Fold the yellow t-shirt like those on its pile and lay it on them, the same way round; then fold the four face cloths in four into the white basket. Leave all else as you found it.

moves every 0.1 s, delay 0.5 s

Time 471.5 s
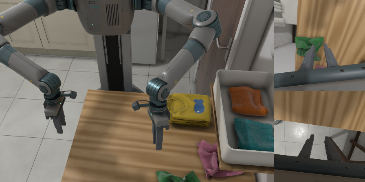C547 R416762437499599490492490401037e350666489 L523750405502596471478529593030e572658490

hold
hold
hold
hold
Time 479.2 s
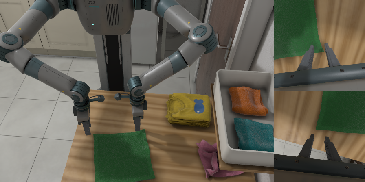C547 R445779446500600498510498401037e374677479 L504781453500600496489504599036e571672487

hold
L500499501
hold
hold
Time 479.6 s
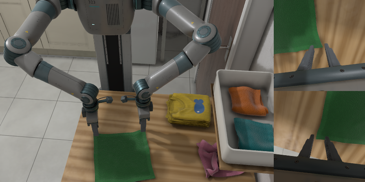C547 R451783448500600498513498401037e379680478 L508783454500600497487503599036e574673489

hold
R498499501 L498499501
hold
hold
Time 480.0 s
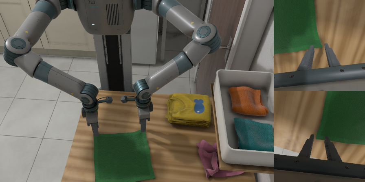C547 R452783448501600498513498401037e379680478 L509783454500600498487502599036e574673489

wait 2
R499509500500501500500 L499509500500499500500
R499519500500502500500 L499518499500498500500
R500525500500503500500 L499524498500497500500
R500523500500503500500 L500522498499497500500
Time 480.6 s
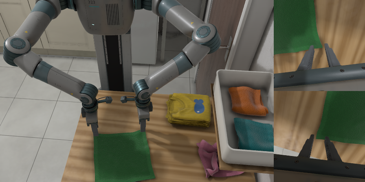C547 R451783448501600498513498401037e379680478 L508783454500600498487502599036e574673489

R500517500 L500517500e493510496
R500512501 L500511501e494506497
R499507501 L499507501e494505497
R499504500500500500493 L499504500500500499494
R499503498499500500500 L500503498
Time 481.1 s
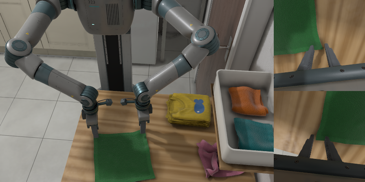C547 R451788448501600499511499401037e379683478 L508788453500600499486501599036e573676488

R500502496499500500493 L500503496500500500488
R500502495 L501503496499500500500
R500502495499500500494 L501503496499500500493
R500502495 L501503496
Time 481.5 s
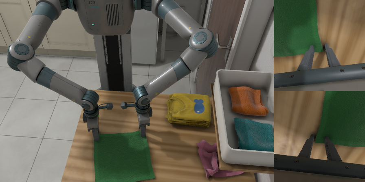C547 R451792447501600499509499400037e380687478 L508793453500600498484502599036e572678487

R499502496499500500495 L501503496499500499494
R499502496499500500500 L501503496
R499501496499500500496 L501503497499500500497
R499502496499500500500e504499499 L501503497499500500500
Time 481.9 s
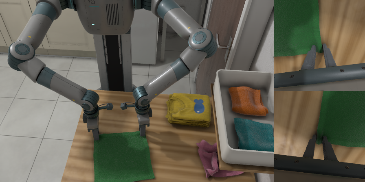C547 R451793446501600497509497400023e381687478 L508793452500600497484503599024e571679487

R499502497499500500500e504499499 L501503498499500500495
Re502500500
R499501500499500500500 L501503499499500499500
hold
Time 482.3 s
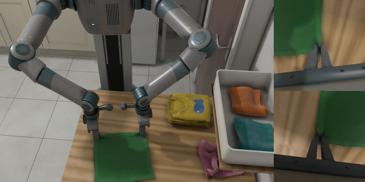C547 R452793445501600496510496401011e381687478 L508793450500600496484504599011e571679487

hold
hold
R499495500498500500500 L500497501499501500500
R499488500497500500500 L500490501497503500500
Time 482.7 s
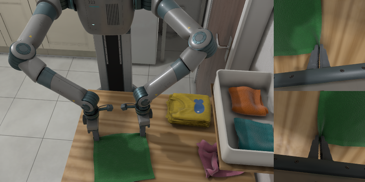C547 R452793444501600495510495401006e382687478 L508793450500600494484505599004e571679487

R499479500496500500500 L500481500496504499500
R498472501496500500500 L499473500496505499500
R496465501496501499500 L496466499496505499500
R492461500495502499500 L493461498496505499500
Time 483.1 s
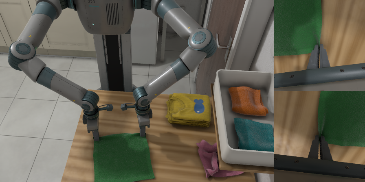C547 R452793443501600494510494401006e382686478 L508793449501600494484506599004e571679487

R487456498495503500500e483469505 L487455494495504500500e498473501
R481452498495503500500e480466507 L483451492495504500500e493472499
R478450498495503500500e477465509 L479449490494504500500e489470498
R475449498496504500500e473467511 L476449489494504499500e485471497
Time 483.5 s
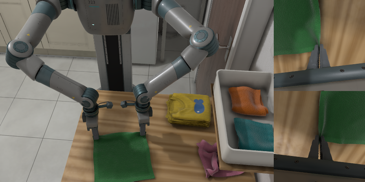C547 R452788443501600491510491401006e380683478 L509788449501600490488510599004e572675488

R473450498496504500500e473469513 L474450487495504499500e483472496
R470450497496505500500e472470515 L471450486495505500500e479474495
R468451497496505500500e470470517 L468451485496505500500
R466454498496505500500 L466453486495505500500
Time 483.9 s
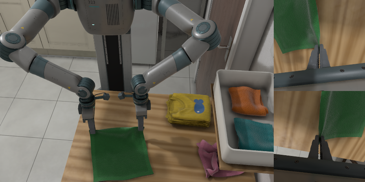C547 R448775442501599485507485401006e374673479 L506775447501599486492514599004e573667489

R467461500496505500500 L466460489495505500500
R469471501496505500500 L469471493495505500500
R474486506495504501500 L475485500495505500500
R480499512494503501500 L480499507494504501500
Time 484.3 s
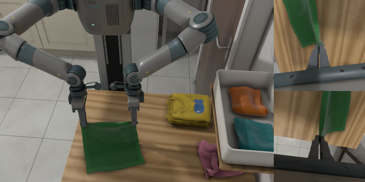C547 R440758441501598480503480402006e365662483 L498759443500598480497520598004e568657488

R485512520493503501500 L485512515493503501500
R489519526493503501500 L489520522492503501500
R492525531493502501500 L492525527492502500500
R495528534493502501500e494516500 L494528530492502500500e495515493
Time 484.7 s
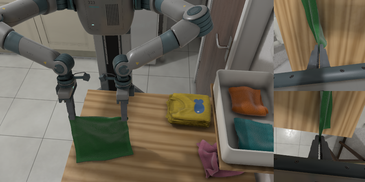C547 R429745440500597476497476403006e355654489 L487746438499597475502525597004e561650486

R498530536493501501500e498519497 L497530532493502501500e495518494
R500530537494501500500e502522495 L499531534493501501500
R502531538494501500500 L502531537494501501500
R503530538494500500500 L503529538494500501500
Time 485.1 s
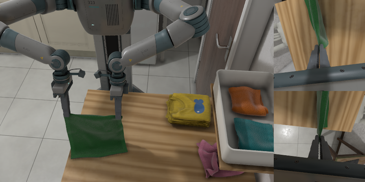C547 R423747445498595469494469405006e349654492 L481747442498595469506531595004e558651485

R504527537495500501500 L503527538495500500500
R504523536496500501500 L503524536496500500500
R504519534497500500500 L503520534496500500500
R503517532497500500500 L503516531
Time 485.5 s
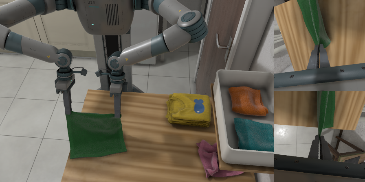C547 R422757456497592461493461408006e347660492 L479757451497592461507539592004e557656483

R503511523 L502510523498500501500
L501505513
L501501505499500500500
hold
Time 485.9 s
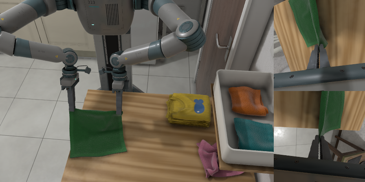C547 R423766468496590456493456411006e349669489 L480766463497590456507544589004e555665481

L500499501
hold
hold
hold
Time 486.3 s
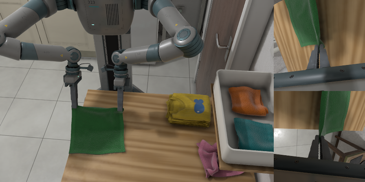C547 R423770476497588453493453412006e351676488 L481771471496588454507547588004e555671480

R501500502 L501500501
L502500501
hold
hold
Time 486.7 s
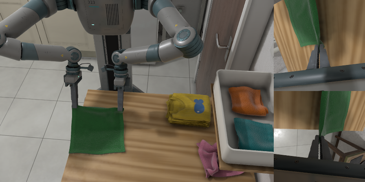C547 R423771476497588454493453412006e351676488 L481771471496588453507547588004e554671480

hold
hold
hold
R495500505502500500500 L495500505501500500500
R491501510503500500500e490495505 L491501510503500500500
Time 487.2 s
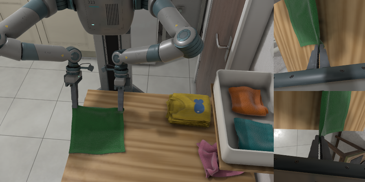C547 R424771476497589454493453412006e352676488 L481771471496588453507547588004e555672480

R489501514505500500500 L489502514505500500500
R490502516506500499500 L490502516506500499500e488496496
R493502516507500499500 L493502516506500499500
R496503516507500499500 L496503516507500499500
R499503516507500499500 L499504516507500499500
R501503516507500500500 L500504516507500500500
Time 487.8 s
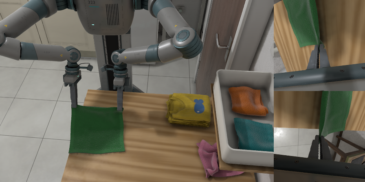C547 R422771478497590456493455411006e350676488 L480772473496589455507545589004e553672480

R502502512 L501503512506500500500
R501501507503500500500
hold
hold
